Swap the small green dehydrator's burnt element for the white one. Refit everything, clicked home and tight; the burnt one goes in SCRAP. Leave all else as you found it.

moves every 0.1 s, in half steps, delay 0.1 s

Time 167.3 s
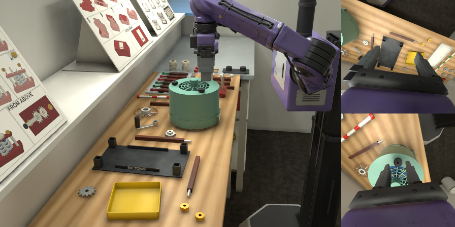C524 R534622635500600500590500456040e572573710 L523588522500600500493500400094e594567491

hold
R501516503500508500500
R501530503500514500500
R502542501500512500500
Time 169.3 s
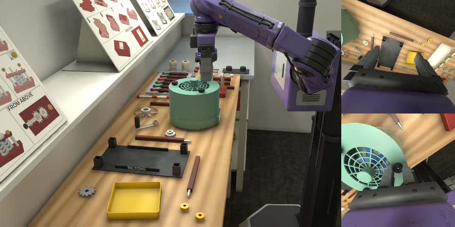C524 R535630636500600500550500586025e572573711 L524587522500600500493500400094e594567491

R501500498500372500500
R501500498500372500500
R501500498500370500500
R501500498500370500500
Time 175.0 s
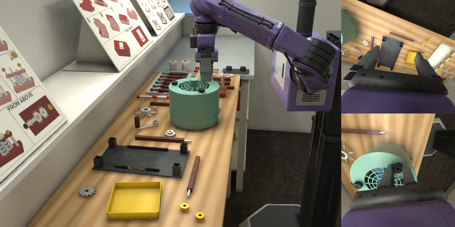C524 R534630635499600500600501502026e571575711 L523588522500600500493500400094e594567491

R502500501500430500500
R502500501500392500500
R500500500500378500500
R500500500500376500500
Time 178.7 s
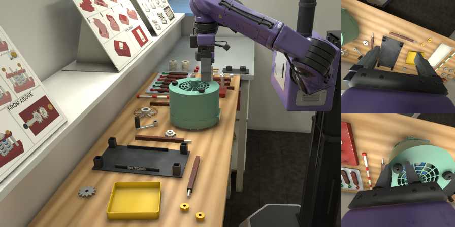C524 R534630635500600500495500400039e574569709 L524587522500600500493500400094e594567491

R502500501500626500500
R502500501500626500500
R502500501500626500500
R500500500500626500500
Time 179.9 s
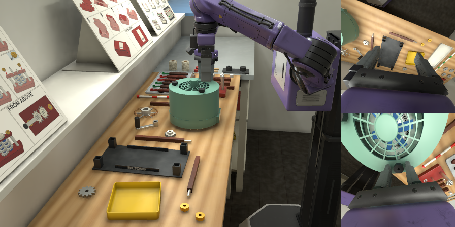C524 R535630635501600500445501584039e572572710 L524588522500600500493500400094e594567491

R500500500500626500500
R499500502500626500500
R499500502500626500500
R502500501502626501500
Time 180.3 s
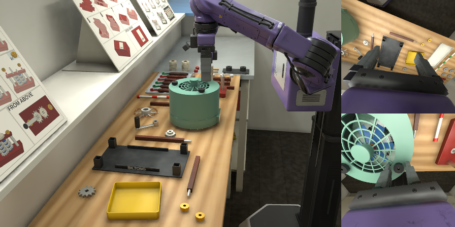C524 R534630635500600499525501597039e572573711 L524588522500600500493500400094e594567491

R502500501500626500500
R500500500500626500500
R500500500500626500500
R500500500501618498500
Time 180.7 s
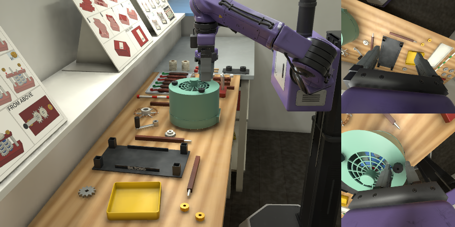C524 R534630635499600500589501546039e572574711 L524588522500600500493500400094e594567491

R500500500500580500500
R500498500500536500461
hold
hold
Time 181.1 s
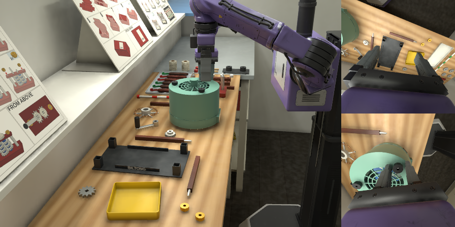C524 R534630635500600500600500501026e571575711 L523588522500600500493500400094e594567491

hold
R502500501500492500500
R502500501500454500500
R502500501500410500500
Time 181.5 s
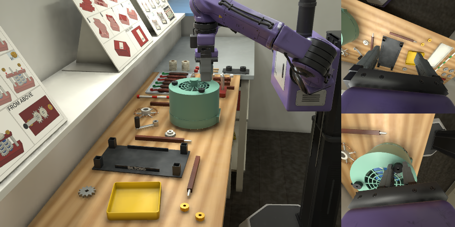C524 R534630635500600500600500506026e571575711 L523588522500600500493500400094e594567491

R500500500500382500500
R500500500500374500500
R500500500500374500500
R500500500500374500500
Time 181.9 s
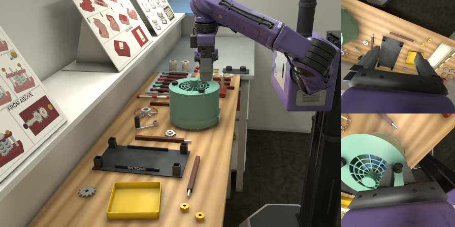C524 R535630635500600500568500573026e572573711 L524587522500600500493500400094e594567491

R500500500500374500500
R500500500500374500500
R501500498500374500500
R501500498500374500500
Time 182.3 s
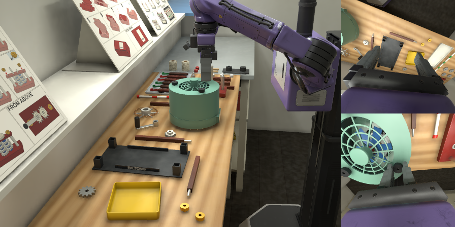C524 R535630636500600500492500600026e573571710 L524587522500600500493500400094e594567491

R501500498500374500500
R501500498500374500500
R501500498500374500500
R501500498500374500500
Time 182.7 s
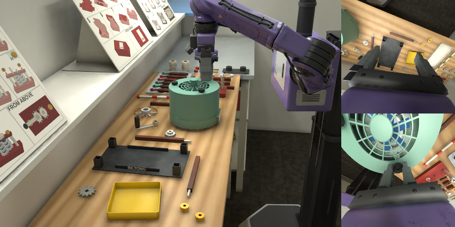C524 R535630636500600500421500561026e573570710 L523587522500600500493500400094e594567491

R501500498500374500500
R501500496500374500500
R501500496500374500500
R501500496500372500500
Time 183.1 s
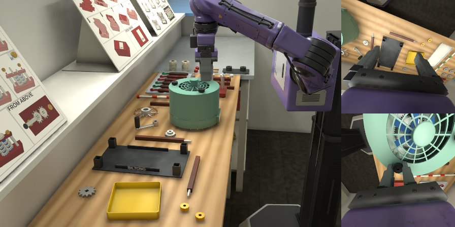C524 R534630636500600500402500482026e574569709 L523587522500600500493500400094e594567491

R501500496500372500500
R501500496500374500500
R503500497500374500500
R503500497500374500500
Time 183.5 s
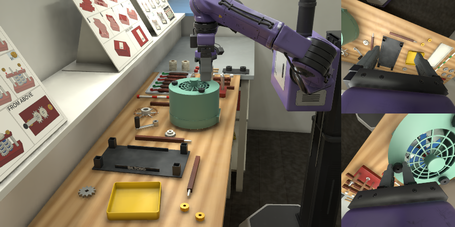C524 R534630636500600500448500415026e574568709 L523587522500600500493500400094e594567491

R503500497500374500500
R503500499500382500500
R503500499498420499500
R503500499498462499500
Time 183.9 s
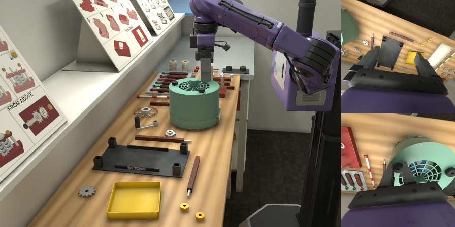C524 R534630636500600501524501403026e574567709 L523588522500600500493500400094e594567491

hold
hold
hold
R503500499500502500513
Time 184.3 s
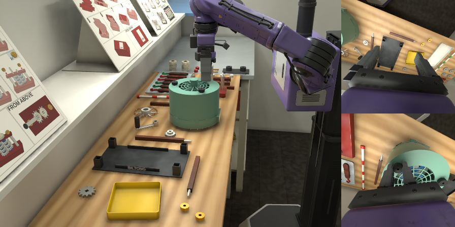C524 R534630636500600501533501406026e574567709 L523588522500600500493500400094e594567491

hold
hold
R500500500498500499500
R500500500498526499500
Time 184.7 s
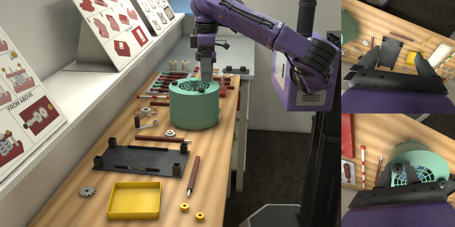C524 R535630635500600501532501405039e574567709 L524588522500600500493500400094e594567491

R500500500498572499500e497510503
R500500500500612500500
R500500500500630500500
R500498500500632500500
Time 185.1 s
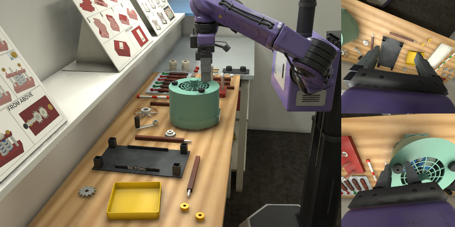C524 R534630635500600500472500404039e574569709 L524588522500600500493500400094e594567492

R502498501500632500500
R502500501500632500500
R500500500500632500500
R500500500500632500500
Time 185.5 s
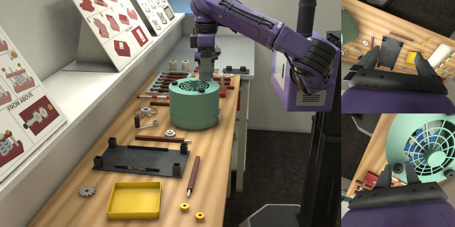C524 R535630635500600500408500461039e573569709 L524587522500600500493500400094e594567492

R500500500500632500500
R500500500500632500500
R500500500500632500500e495510502
R500500500500634500500
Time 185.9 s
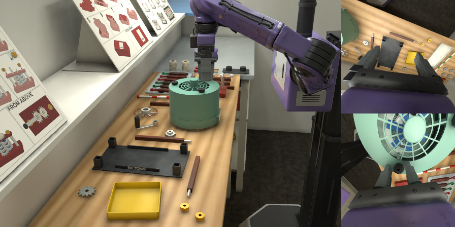C524 R535630635501600500411500545039e573570710 L524588522500600500493500400094e594567492

R500500500500634500500
R500500500500632500500
R500500500500632500500
R502500501502632501500
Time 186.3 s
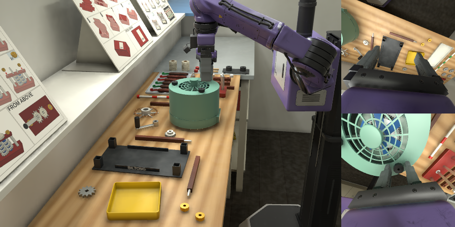C524 R534630635500600499479501598039e572572710 L524588522500600500493500400094e594567491

R502500501502632501500
R500500500500632500500
R500500500500632500500
R499500502500606500500
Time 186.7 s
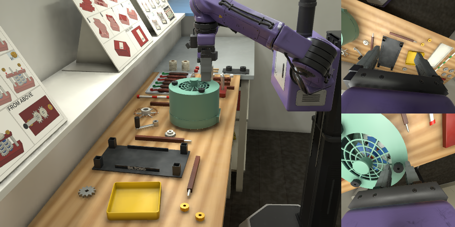C524 R535630635500600500562500579039e572573711 L524588522500600500493500400094e594567491

R500500500500560500500
R500500500500520500461
hold
hold
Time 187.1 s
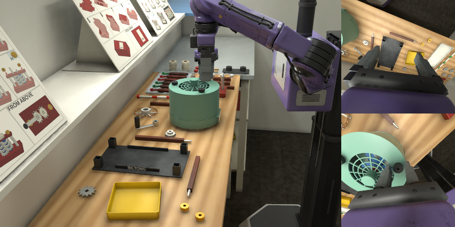C524 R535630635500600500580500560026e572573711 L524588522500600500493500400094e594567491

hold
R500498500500474500500
R500498500500428500500
R500498500500390500500
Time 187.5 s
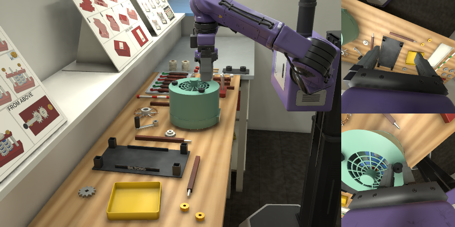C524 R535630635500600500567500574026e572573711 L524588522500600500493500400094e594567491

R500498500500372500500
R500498500500368500500
R498498499500368500500
R499498497500368500500
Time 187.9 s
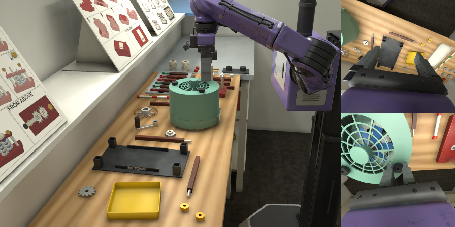C524 R535630636500600500488500599026e573571710 L524587522500600500493500400094e594567491

R499498497500368500500
R499498497500368500500
R499498497500368500500
R499498497500368500500
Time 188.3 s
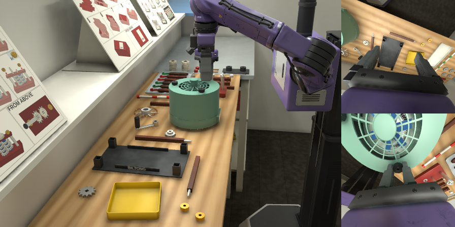C524 R535630636500600500416500554026e573570710 L524587522500600500493500400094e594567491

R499498496500368500500e498502499
R501498496500370500500
R501498496500370500500
R501496496500368500500
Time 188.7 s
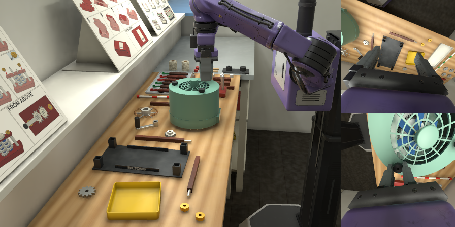C524 R534630636500600500404500471026e573570710 L523587522500600500493500400094e594567491

R501496496500368500500
R503494497500368500500
R503494497500368500500
R503496497500394500500
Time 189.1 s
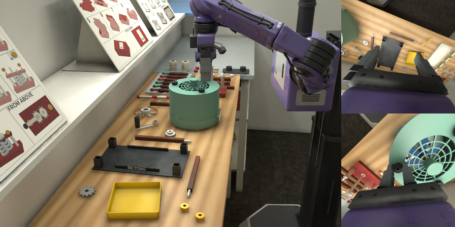C524 R534629636499600500461500408026e574568709 L523588522500600500493500400094e594567491

R503498499501440498500
hold
hold
R503500499
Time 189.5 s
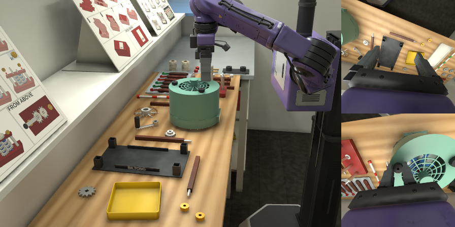C524 R534629636500600501487501401026e574568709 L523588522500600500493500400094e594567491

R503496499500504500500
R501480503500522500500
R500462506500546500500
R494464517498580499500
R488478530500606500500
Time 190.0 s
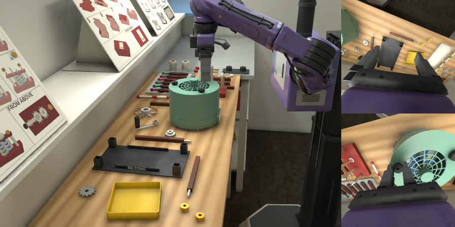C524 R534625636500600500467500406026e575566710 L524588522500600500493500400094e594567491

R480496544500622500500
R476508549500626500500
R475520553500626500500
R473526552500626500500
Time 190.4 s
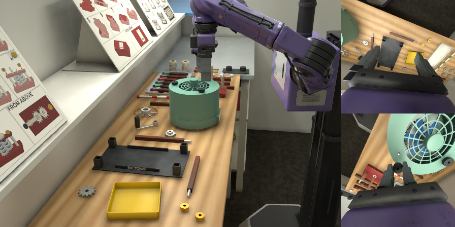C524 R530624644500600500409500458026e578568714 L523588522500600500493500400094e594567491

R471534551500626500500
R470540549500628500500
R471546547502628501500
R470550543502626501500e496536518
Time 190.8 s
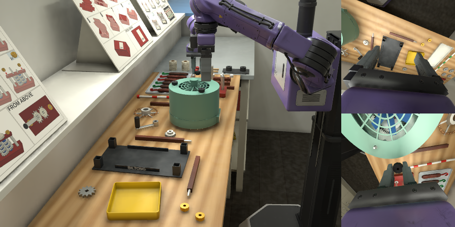C524 R525631654501600500408501540026e579573719 L524588522500600500493500400094e594567491

R469554540502626501500
R468558537500626500500
R468558536499628502500
R469560534501626503500
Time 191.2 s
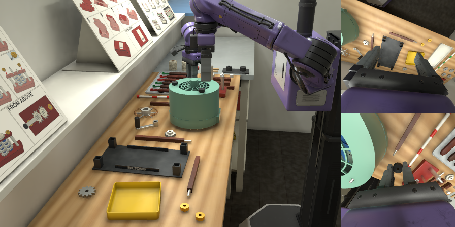C524 R519642662501600500468501595026e577580721 L524588522500600500493500400094e594567491

R472560532502626501500
R472562531500626500500
R474562527500628500500
R479564524499624502500
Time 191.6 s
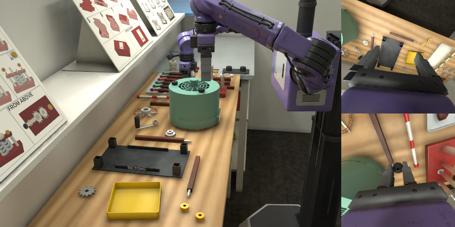C524 R513653668500600500550500587026e576587722 L524588522500600500493500400094e594567491

R486566516501610503500
R490568511502590501500
R494560504500554500500
R497550501
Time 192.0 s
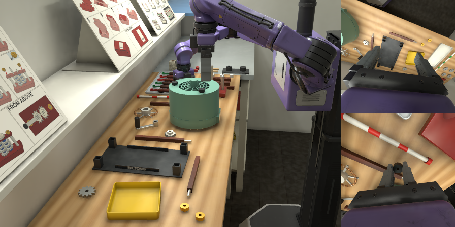C524 R511666671500600500593500536026e574594722 L524587522500600500493500400094e594567491

R500528500
R502512501
hold
R502500501500502500500
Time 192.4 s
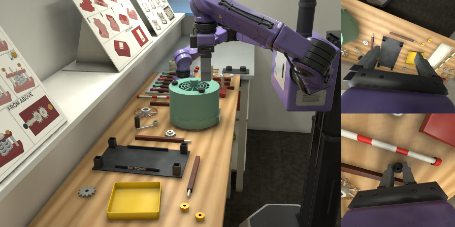C524 R510672671500600500595500532026e574596722 L523588522500600500493500400094e594567491

hold
hold
hold
R500500500500500500514
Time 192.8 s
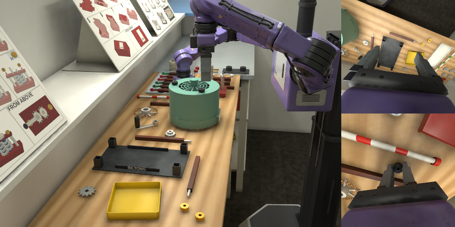C524 R511672671500600500595500531026e574596722 L523588522500600500493500400094e594567491

hold
hold
hold
R501486498500502500500
R499460497500504500500
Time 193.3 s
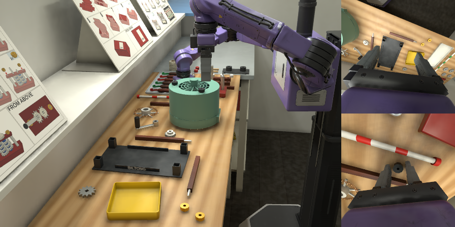C524 R511672671500600500595500531040e574595722 L523588522500600500493500400094e594567491

R497432490500514500500
R495412479500524500500
R492402468500532500500e490468481
R490398461500534500500
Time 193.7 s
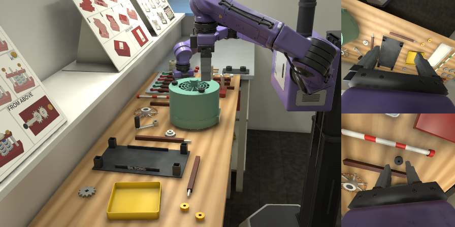C524 R510658668500600500598500520040e574589721 L524587522500600500493500400094e594567491

R489400454500536500500
R486402449500536500500
R482408443501536498500
R481414434501536498500
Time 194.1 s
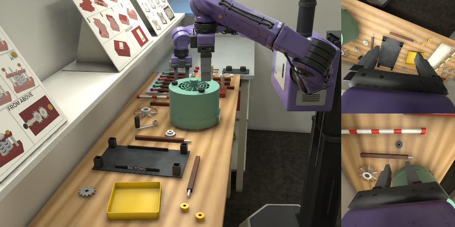C524 R507639660499600500600501496040e570582714 L524588522500600500493500400094e594567491

R478428423500538500500
R479444410500538500500
R481462402500538500500
R483472397500536500500
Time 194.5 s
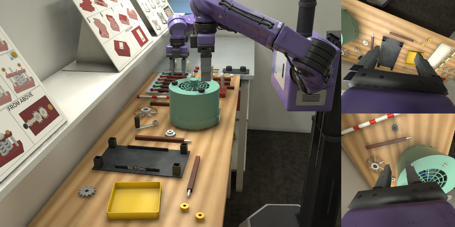C524 R503626644500600500596500471040e564577699 L524588522500600500493500400094e594567491

R484480401499532502500
R486486414499526502500
R491492442499518502500
R495498471499510502500
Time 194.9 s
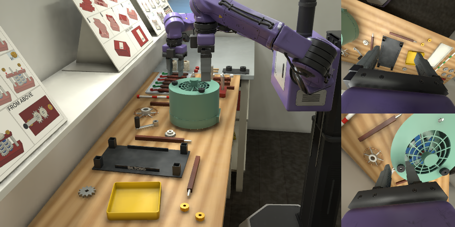C524 R500622626500600501588500452040e560576683 L523588522500600500493500400094e594567491

R498500493
hold
hold
hold
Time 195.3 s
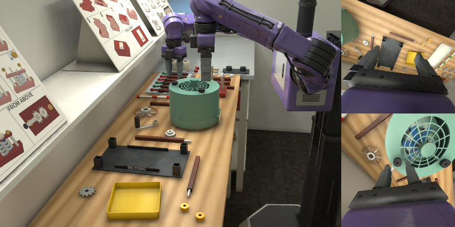C524 R500622624500600500587501450040e560576682 L524587522500600500493500400094e594567491

hold
R500516500
R499530502
R501542503
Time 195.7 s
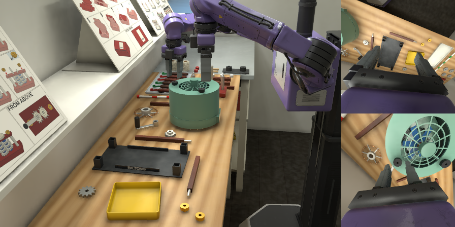C524 R500624624499600500587501450040e559577683 L524588522500600500493500400094e594567491

R499540502
R500528500
R500514500500500500460
hold
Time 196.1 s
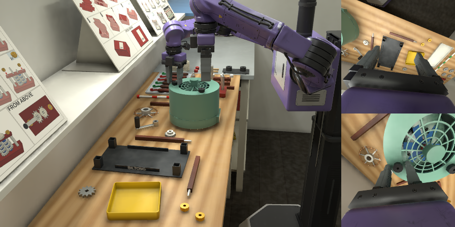C524 R500630624500600500587500450037e558580684 L523588522500600500493500400094e594567491

hold
hold
R502502501498492499500
R502502501500452500500
R502500501501406498500
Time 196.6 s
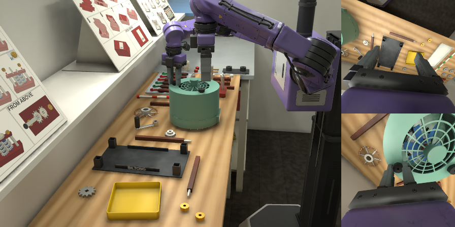C524 R500630624499600500588501453025e559580685 L524588522500600500493500400094e594567491

R502500501501378498500
R502500501501370498500
R502500501500368500500
R500500500500368500500
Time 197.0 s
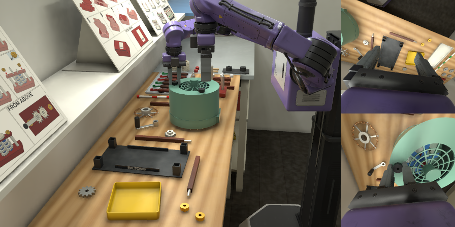C524 R500630624500600500596500529025e559579684 L524588522500600500493500400094e594567491

R500500500500370500500
R500500500500370500500
R500500500500370500500
R500500500500368500500
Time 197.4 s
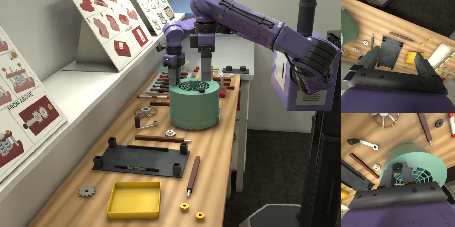C524 R500630624500600500539500592025e559577684 L524587522500600500493500400094e594567491

R500500500500368500500
R498500499500370500500
R499500497500370500500
R499500497500370500500
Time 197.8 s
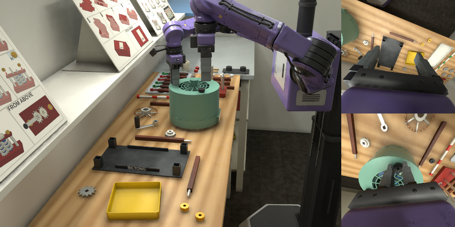C524 R500630625500600500455500589025e560576683 L524587522500600500493500400094e594567491

R499500497500368500500
R499500497499368502500
R501500498499368502500
R501500498499370502500
